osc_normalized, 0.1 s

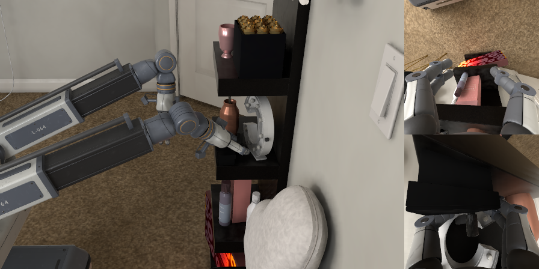R 810 121 318, 65 44 -62, -54 84 4, 41, tips 0 -30 146, 12 28 146, -12 28 147. L 592 256 279, 0 -15 -99, 21 97 -15, 69, tips 0 44 145, 12 -43 146, -12 -42 147. Camera 677 -922 967, 2 86 -50, 100 -2 0

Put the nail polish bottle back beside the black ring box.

[-0.020, -0.014, 0.019, 0.000, 0.000, 0.000, 0.36, 0.000, 0.000, 0.000, 0.000, 0.000, 0.000, 0.000, 0.000, 0.000, 0.000, 0.000, 0.000, 0.000, 0.000, 0.000, -0.11, 0.000, 0.000, 0.000, 0.000, 0.000, 0.000, 0.000, 0.000, 0.000]
